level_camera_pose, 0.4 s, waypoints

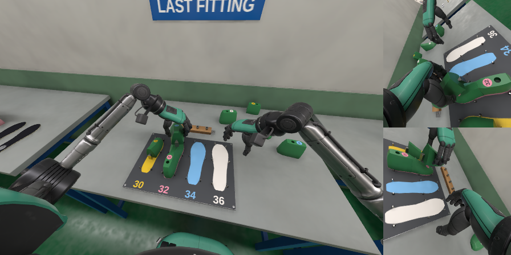R 161 386 303, 0 100 0, -59 0 81, 74, tips 15 2 124, 21 91 126, 3 91 126, -12 92 121, -28 93 108. L -63 391 367, -1 100 4, -100 -1 -6, 48, tips 15 -11 124, 21 -74 126, 4 -75 125, -12 -73 121, -27 -88 110. Base. Camera 1354, -1 69 72, 100 1 0
R540596326500600500441500581074t500500500i500500500m500500500r500500500l500500500 L484598342499600504400499494048t500500500i500500500m500500500r500500500l500500500 B500500500

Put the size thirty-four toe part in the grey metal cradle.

R570597331500600500476500597074l500499500 L504602330501600505402500520033t501469494i499519496m500508498r500502500l500499500
